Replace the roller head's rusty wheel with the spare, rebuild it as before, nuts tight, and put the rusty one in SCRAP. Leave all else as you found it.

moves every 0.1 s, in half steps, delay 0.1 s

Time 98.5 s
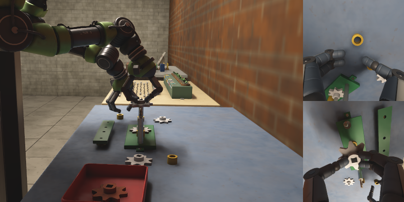C511 R494549496500600500401500511018t500482628i512518630m488517630e413495439 L474571559500600500581500559035t500527629i512474631m488475631e379487563

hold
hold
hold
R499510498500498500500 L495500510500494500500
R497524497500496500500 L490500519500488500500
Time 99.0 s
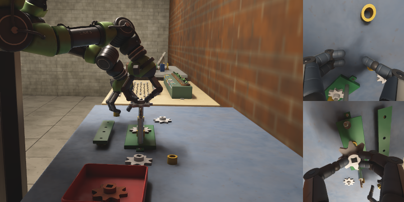C511 R494549496500600500401500511018t500482628i512518630m488517630e413495439 L474572559500600500581500559035t500527629i512474631m488475631e379487563

R497542497 L483502538500478500500
R496556498 L475502553500470500500
R497566500 L473504563500464500500
R497570500 L471504565500460500500
R500570500 L474504559501460502500
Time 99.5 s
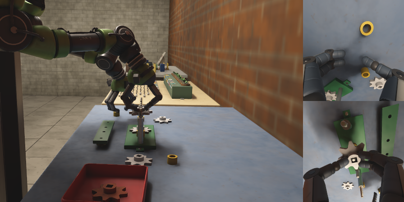C511 R494557495500600500400500509018t500482628i512518630m488517630e413495439 L471572566500600500572500569035t500527629i512474631m488475631e377487559

R499566498 L478504554501458502500
R499552498 L480504547501458502500
R497536500 L483504541502458499500
R499520498 L486504533502458499500
R497510500 L488504526503458500500
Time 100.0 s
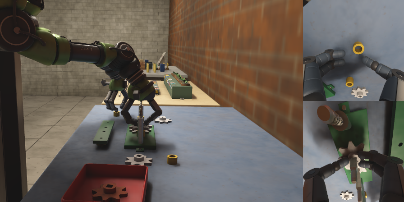C511 R494569495500600500400500509018t500482629i512518630m488517630e414496440 L466573576500600500550500587035t500527629i512474631m488475631e378487551

L492504518501460502500
L494506511501462502500
L495518507500472500500
L497528503500484500500
L498530501
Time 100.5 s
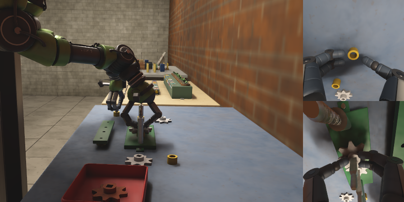C511 R494570495500600500400500509019t500482629i512518630m488517630e414496440 L465575580500600500526500597035t500527629i512474631m488475631e381488550

L497526500
hold
hold
hold
hold
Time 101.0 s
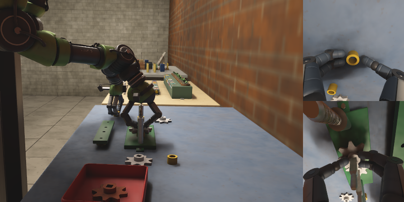C511 R494570495500600500400500509019t500482629i512518630m488517630e414496440 L465579580500600500523500597035t500527629i512474631m488475631e383489550

Rt500506498i500494497m500494497 Lt500496500i500504500m500504500
Rt500502499i500498499m500498499 Lt500490500i500510500m500505500
Rt500499500i500501500m500501500 Lt500493500i500505500m500505500
Rt500498500i500502500m500502500 Lt500495500i500505500m500505500
Rt500497500i500504500m500504500 Lt500497500i500504500m500505500
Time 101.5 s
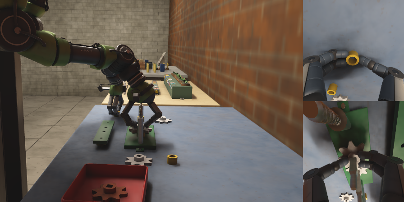C511 R494570495500600500400500509021t500480629i512518630m488518631e414496440 L465579580500600500523500597022t500519629i512481631m488479631e383489550

Rt500496500i500505500m500505500 Lt500499500i500501500m500500499
Rt500494500i500506500m500507500 Lt500496498i500502499m500502499
Rm500505500 Lt500493495i500505497m500504497
Lt500491494i500507496m500506497
Lt500493496m500506497
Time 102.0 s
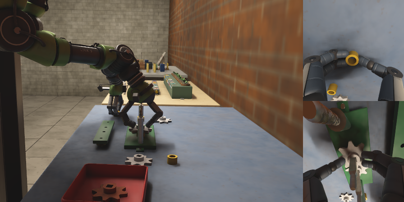C511 R494570495500600500400500509034t500473629i512525630m488525631e414496440 L465579580500600500523500597018t500517628i512482631m488481630e383489550

R499498498 Lt500493497i500508496m500507497
R499490498 L499488498
R499476498 L499472498
R499452498 L500440497500508500500
R499430498 L502408496500514500500
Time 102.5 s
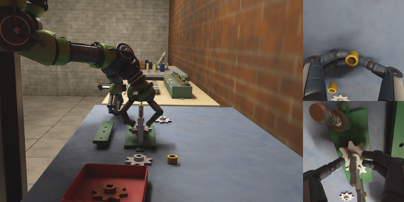C511 R494568495500600500400500509035t500473629i512526630m488526631e414496440 L465577580500600500523500597017t500516627i512482630m488481630e382489550

R499412498 L502386490500520500500
R500404497 L504378483500522500500
R505410490500504500500 L508384472500524500500
R509424479498508501500 L514394461500522500500
R517448462500512503500 L523414444500522500500
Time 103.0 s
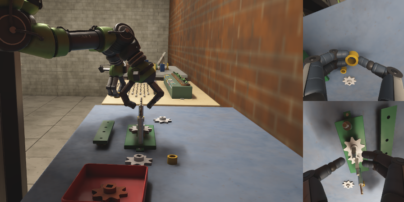C511 R494552495501600500400501510035t500473629i512526630m488526631e412495439 L466556577500600500536500593017t500516627i512482630m488481630e376486551

R525470444500516503500 L531434426500522500500t500494498
R539486416500520500500 L538460404500524500500
R550494393500524500500 L547480386500524500500
R559498375499526498500 L551492372498526501500
R562500367499528498500 L554498364498528501500
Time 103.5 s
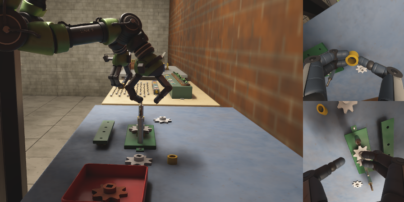C511 R499547483499600500402499520035t500473629i512526630m488526631e411495440 L472546564500600501549499587017t500516628i512482630m488481630e378487563

R564500363499528498500 L556498360497528500500
R563506364499528498500 L555500358497528500500
R557524377499528498500 L555500358497528500500
R546546394499526498500 L553500359498528501500
R534570420499524498500 L554498364500528500500
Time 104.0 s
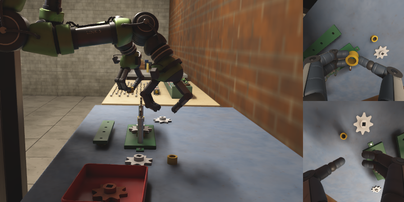C511 R513549456500600501408499539036t500473629i512526630m488526631e412496444 L484546534500600501565500576017t500516628i512482630m488481630e398493568

R524588445499522498500 L551498372500526500500
R514598467497520500500 L542504390499522498500
R507596481499520498500 L532512414497518500500
R502580490499516498500 L520520443497514500500
R499560496500512500500 L511524467497510500500
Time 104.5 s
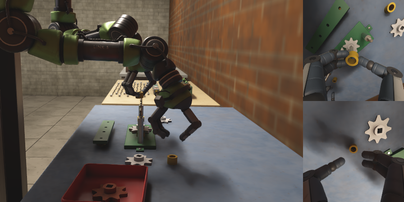C511 R517566446500600500415500552036t500473629i512526630m488526631e417496445 L493547512500600501576499565017t500516628i512482630m488481630e414496559

R497536500 L504520486
L500512494500504500500
hold
hold
hold
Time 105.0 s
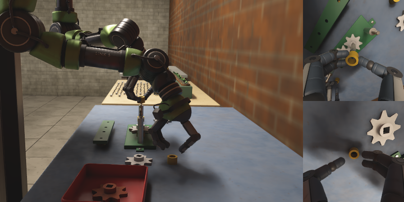C511 R517572446499600500417499556036t500473629i512526630m488526631e419496446 L494550509500600500579500562017t500516628i512482630m488481630e417496557

R498516501499500498500 L497504503499500498500t500494498i500509495m500508496
R498532501 L498514504
R498542501 L498534504
R498540501 L497554503
R498528501 L497568503
L497574500
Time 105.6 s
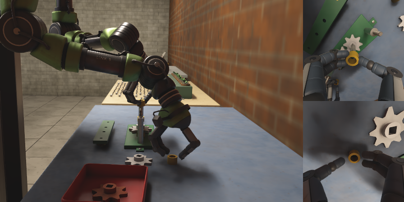C511 R517577446500600500417500556036t500473629i512526630m488526631e421496446 L494554510500600500579500562017t500517628i512483630m488482630e416496557

L497574500
L497572500
L497558500
L498542501
hold
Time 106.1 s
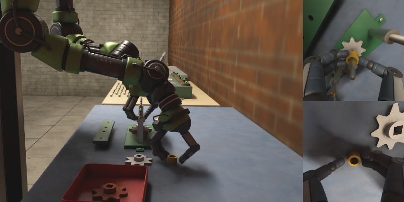C511 R517579446500600500417500556036t500473629i512526630m488526631e422496446 L494568510500600500579500562017t500517629i512483630m488482630e418496556

L498510501
hold
hold
hold
Rt500508500i500492500m500492500 Lt500497499i500504498m500503499
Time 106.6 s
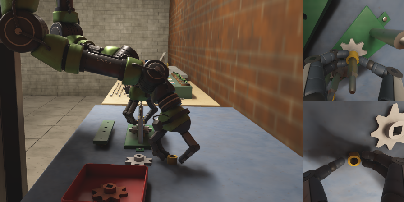C511 R517579446500600500417500556036t500473629i512526630m488526631e421496446 L494571510500600500579500562017t500517629i512483630m488482630e418496556

Rt500501500i500500501m500499500 Lt500499500i500501500m500501500
Rt500504498i500497499m500496499 Lt500501500i500499500m500498500
Rt500505500i500495500m500495500 Lt500503500i500497500m500497500
Rt500504500i500495500m500495500 Lt500504500i500496500m500496500
Rt500504501i500496500m500495500 L497500500t500508500i500493500m500492500
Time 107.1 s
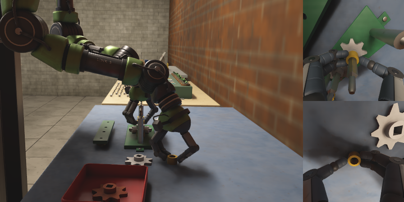C511 R517579446500600500417500556026t500478628i512521630m488521630e422496446 L494571510500600500579500562020t500519629i512481630m488481630e418496556

Rt500501500i500499500m500499500 Lt500506500i500494500m500492501
Rt500504498i500498499m500497499 Lm500492501
Rt500508495i500495498m500495497
Rt500509495i500494497m500493496 Lm500499500
R497492500i500493497m500492496 L500494500m500502500
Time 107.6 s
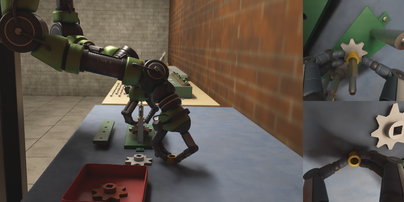C511 R517579446500600500417500556018t500482628i512518630m488518631e422496446 L494571510500600500579500562036t500526629i512474630m488471630e418496556

R497482500t500506498i500494498m500493497 L498484501m500503500
R498456501500498500500t500504499i500495498m500494497 L498462501
R498422501500490500500 L498436501
R495394507500484500500 L497412500
R492378512500480500500 L497398500
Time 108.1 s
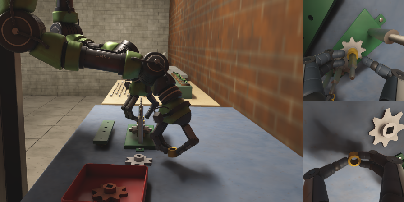C511 R517572446500600500416500554018t500482628i512517630m488518630e420496446 L494565510500600500579500562035t500526629i512474630m488474630e417496557

R487378522500480500500t500505498 L500400506
R481386533500480500500t500506498m500493497 L503414516
R475404548500480500500t500507497i500494497m500492496 L510436531
R467424566500480500500 L518460548
R458448586500480500500t500508496i500493497m500491496 L529478570500502500500
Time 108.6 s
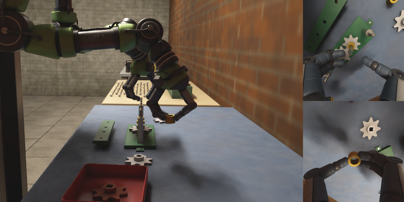C511 R515551452501600499409501542018t500482628i512517630m488518630e414496445 L495549512500600500579500562035t500526629i512474630m488474630e416496558

R450470607501478502500t500506497i500494497m500492496 L540490595
R441488622501476502500t500507497i500493497 L548496617
R436496631501476502500m500491496 L551498630500502500500
R436498634502476499500 L555500637
R435498633503476500500 L558500638502504499500
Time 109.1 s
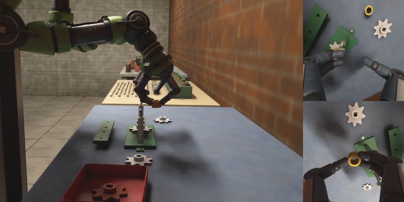C511 R505546473500600499404501528018t500483628i512517630m488518631e410495441 L503547531500600499579501561035t500526629i512474630m488474630e412496559

R442504619503478500500 L554512630
R450510598501480502500 L548532617
R464518571501484502500 L538556594502502499500
R475524545501488502500t500506498i500494497m500492496 L528578569
R486524523t500504499i500495498m500493497 L518590545
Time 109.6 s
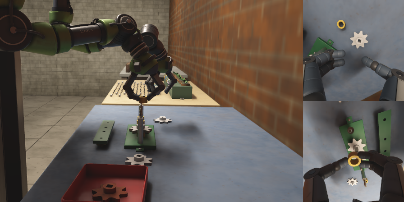C511 R495547493500600500401500515018t500483628i512517630m488518631e412495439 L513552554500600499580501559035t500526629i512474630m488474630e413496557

L509596526502502499500
L505588515
Rt500505498 L500570506
L500546503
L498524501
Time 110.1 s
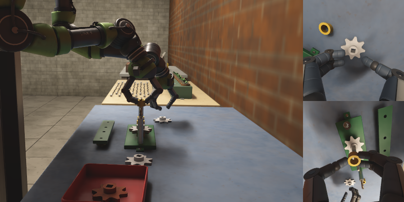C511 R494550495500600500401500513018t500482629i512517630m488518631e413495439 L515568559500600500581501559035t500526629i512474630m488474630e417496556

hold
hold
hold
hold
R498512501 L499516498500496500500
R497526503 L497532497500492500500
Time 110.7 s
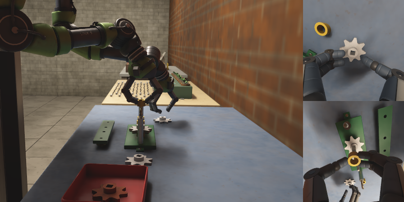C511 R494550495500600500401500513018t500482629i512517630m488518631e413495439 L515571559500600500581500559035t500526629i512474630m488474630e417496556

R496546501 L499542498
R497558500 L499540498
R499566498 L497528500
R499564498 L497516500
R497554500
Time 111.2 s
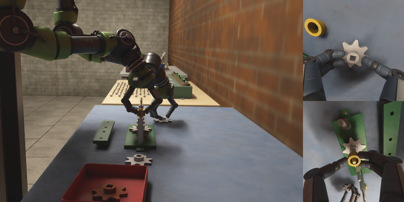C511 R494560495500600500401500513018t500482629i512517630m488518631e413495439 L515578559500600500579500561035t500526629i512474630m488474630e419496556

R497538500
R497522500
hold
hold
hold
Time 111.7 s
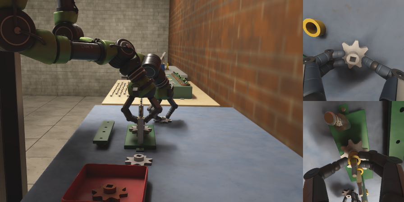C511 R494566496500600500401500513018t500482629i512517630m488518631e414496440 L515579559500600500579500561035t500526629i512474630m488474630e419496556

hold
Rt500503499i500498499m500497498 Lt500492500i500508500m500508500
Rt500499500i500499500m500499500 Lt500499500i500501500m500501500
Rt500498500i500502500m500501500 Lt500496498i500503499m500503499
Rt500497500i500503500m500503500 Lt500495500i500505500m500505500
Rt500497500i500504500m500504500 Lt500496501i500505501m500505501
Rt500494500i500507500m500507500 Lt500497501
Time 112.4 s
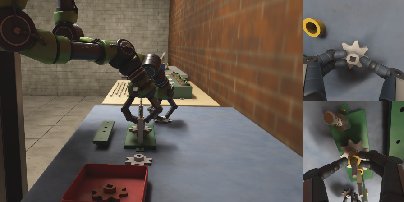C511 R494566495500600500401500513022t500479629i512519631m488519631e414496440 L515579559500600500579500561025t500521628i512479630m488479630e419496556

Li500501500m500501500
Lt500496497i500503498m500503498
Lt500492495i500506496m500505496
Lt500491495m500506497
R499492498 L499492498t500491496i500507497m500507498
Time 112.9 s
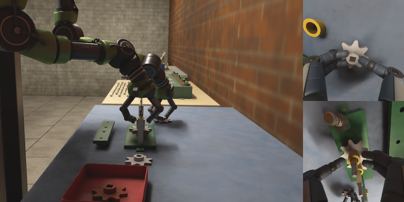C511 R494566495500600500401500513035t500474629i512525631m488526631e414496440 L515579559500600500579500561019t500518628i512482630m488482630e419496556

R497476500 L497482500m500507497
R497448500 L497456500499504498500i500508497
R497418500 L497422497499510498500
R498404494499502498500 L495394494500516500500
R498410486499506498500 L491376487502522499500
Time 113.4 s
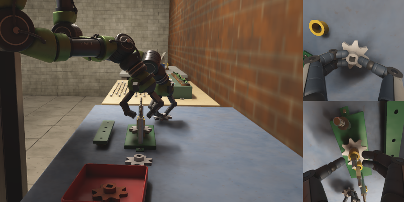C511 R494560495500600500401500513035t500474629i512525631m488526631e413495439 L515574559500600499580500560018t500517628i512481631m488482631e417496556

R498432470500510500500 L489376478500524500500
R499456453500512500500 L483384468500522500500
R500478429500514500500 L478402450500522500500
R500490405500518500500 L468424432500520500500
R499496382500522500500 L461448412500522500500
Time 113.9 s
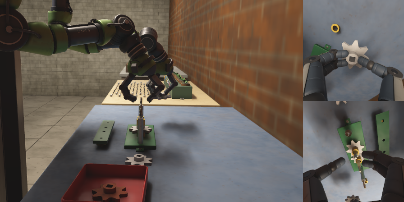C511 R494547489500600500402500518035t500474629i512525631m488526631e410495437 L513551555501600500588500548018t500517628i512481631m488482631e412496557

R499498367500526500500 L451470391500524500500
R499500361498528501500 L445486375500526500500
R499502358497528500500 L440496367500526500500
R500516368497526500500 L441498364498526501500
R500536387499524498500 L440500367498526501500t500494497i500509495
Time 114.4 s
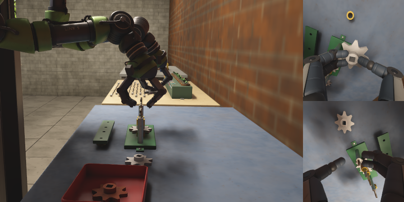C511 R495547465500600501406499534035t500474629i512525631m488526631e399493437 L505545534501600500594499533018t500517628i512481631m488482631e407495560

R500560411499524498500 L445504378498524501500
R499580435499522498500 L455510399498522501500
R498590457497520500500 L466520427498516501500
R499594474499520498500 L479526454498512501500
R498584486499516498500 L488524476
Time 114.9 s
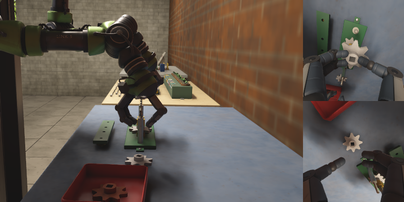C511 R495558448500600500412500548035t500474629i512525631m488526631e395492441 L495546512501600500598499519018t500517628i512481631m488482630e410495562

R499566493500514500500 L494516490
R499544498 L497508497499502498500
hold
hold
R497502500
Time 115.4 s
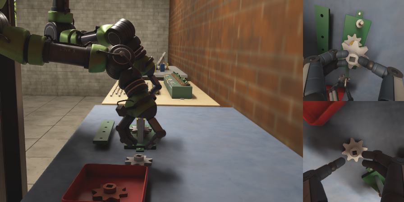C511 R495570446500600500417500555035t500474629i512525631m488526631e398493442 L494549509500600500599500515018t500517628i512481631m488482630e410495562

hold
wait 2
R498508501499504498500 L498508501501502502500
R496518501499506498500 L498522501500504503500
R496532501 L498542501
R496538501 L498558501
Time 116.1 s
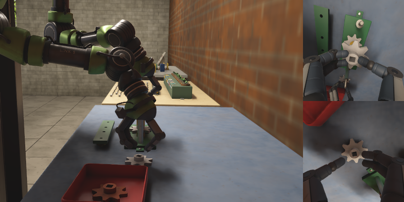C511 R495572446500600500418500557035t500474629i512525631m488526631e398493442 L494551509500600500599500514018t500517628i512481631m488482630e410495562

R498534501 L497566500500502500500
R498526501 L497566500
R500516500 L499554498
L497540500
L497524500
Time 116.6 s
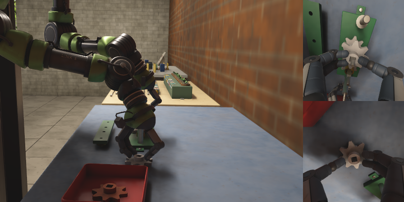C511 R495578446500600499418501558035t500474629i512525631m488526631e400494442 L494562509499600500599501513018t500517628i512482630m488482630e411496562

hold
hold
hold
hold
Rt500508500i500495500m500494499 Lt500497499i500504498m500504498
Rt500510500 Lt500499500i500501500m500501500
